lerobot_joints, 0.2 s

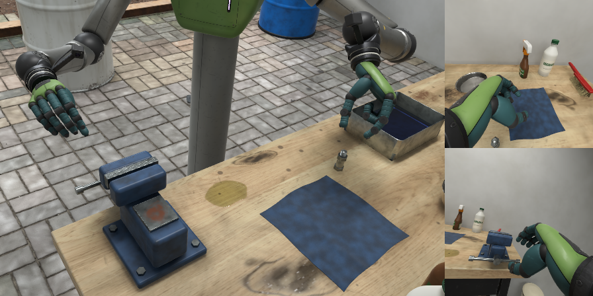R joints 32 18 -16 83 88 -43 -34, 666 -70 1026, 30 75 -59, 64 30 71, 50, tips 15 14 124, 21 79 125, 4 80 125, -12 80 122, -27 82 109. L joints -8 64 18 128 32 -77 104, 500 454 1076, 61 -26 -75, -41 -91 -3, 22, tips 15 -21 124, 16 -73 125, 6 -44 74, -10 -40 66, -22 -39 60. Camera 1224 361 1518, -77 -19 -62, -30 95 9
{"right_j1.pos": 32.0, "right_j2.pos": 17.8, "right_j3.pos": -16.3, "right_j4.pos": 83.3, "right_j5.pos": 87.9, "right_j6.pos": -43.1, "right_j7.pos": -34.0, "right_grip.pos": 52, "right_thumb_x.pos": 15.2, "right_thumb_y.pos": 14.2, "right_thumb_z.pos": 124.2, "right_index_x.pos": 21.0, "right_index_y.pos": 79.4, "right_index_z.pos": 125.1, "right_middle_x.pos": 4.1, "right_middle_y.pos": 79.6, "right_middle_z.pos": 125.2, "right_ring_x.pos": -12.4, "right_ring_y.pos": 80.1, "right_ring_z.pos": 121.7, "right_little_x.pos": -27.1, "right_little_y.pos": 81.8, "right_little_z.pos": 109.4, "left_j1.pos": -8.1, "left_j2.pos": 63.6, "left_j3.pos": 18.3, "left_j4.pos": 127.5, "left_j5.pos": 31.9, "left_j6.pos": -76.9, "left_j7.pos": 103.7, "left_grip.pos": 23, "left_thumb_x.pos": 15.1, "left_thumb_y.pos": -21.1, "left_thumb_z.pos": 124.2, "left_index_x.pos": 15.7, "left_index_y.pos": -73.3, "left_index_z.pos": 124.8, "left_middle_x.pos": 6.0, "left_middle_y.pos": -43.7, "left_middle_z.pos": 73.9, "left_ring_x.pos": -9.9, "left_ring_y.pos": -40.2, "left_ring_z.pos": 65.8, "left_little_x.pos": -21.7, "left_little_y.pos": -39.4, "left_little_z.pos": 59.6}

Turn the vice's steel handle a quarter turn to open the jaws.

{"right_j1.pos": 34.2, "right_j2.pos": 15.5, "right_j3.pos": -16.8, "right_j4.pos": 77.3, "right_j5.pos": 90.0, "right_j6.pos": -44.1, "right_j7.pos": -48.7, "right_grip.pos": 52, "right_thumb_x.pos": 14.6, "right_thumb_y.pos": 14.6, "right_thumb_z.pos": 123.7, "right_index_x.pos": 21.0, "right_index_y.pos": 79.5, "right_index_z.pos": 125.1, "right_middle_x.pos": 4.0, "right_middle_y.pos": 79.5, "right_middle_z.pos": 125.4, "right_ring_x.pos": -12.5, "right_ring_y.pos": 79.9, "right_ring_z.pos": 121.7, "right_little_x.pos": -27.5, "right_little_y.pos": 81.8, "right_little_z.pos": 109.0, "left_j1.pos": -9.2, "left_j2.pos": 66.7, "left_j3.pos": 15.4, "left_j4.pos": 124.9, "left_j5.pos": 35.0, "left_j6.pos": -75.4, "left_j7.pos": 98.4, "left_grip.pos": 24, "left_thumb_x.pos": 15.3, "left_thumb_y.pos": -20.6, "left_thumb_z.pos": 124.1, "left_index_x.pos": 14.8, "left_index_y.pos": -73.3, "left_index_z.pos": 125.7, "left_middle_x.pos": 6.0, "left_middle_y.pos": -43.8, "left_middle_z.pos": 74.3, "left_ring_x.pos": -10.5, "left_ring_y.pos": -40.3, "left_ring_z.pos": 65.8, "left_little_x.pos": -21.3, "left_little_y.pos": -39.5, "left_little_z.pos": 60.1}
